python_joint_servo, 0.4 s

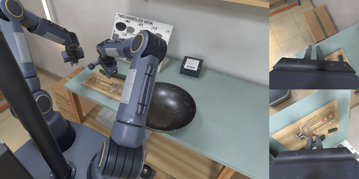R joints -27 57 25 82 -50 48 94, 477 174 106, 25 24 -94, 31 90 31, 11. L joints 18 22 2 109 -69 40 -88, 468 425 103, 25 41 -88, 85 -52 0, 16. Torso joints 528. Base. Camera -153 -374 746, 63 38 -67, 52 -85 0
right.servo_j([-0.476, 0.995, 0.434, 1.432, -0.867, 0.829, 1.636])
right.gripper.move(0.011)
left.servo_j([0.307, 0.383, 0.039, 1.896, -1.206, 0.703, -1.529])
left.gripper.move(0.016)
torso.move(0.528)
base.move(0.000, 0.000, 0.000)

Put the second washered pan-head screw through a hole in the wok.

right.servo_j([-0.175, 0.815, 0.568, 1.666, -0.675, 0.622, 1.765])
right.gripper.move(0.009)
left.servo_j([0.077, 0.489, 0.103, 1.887, -1.208, 0.883, -1.281])
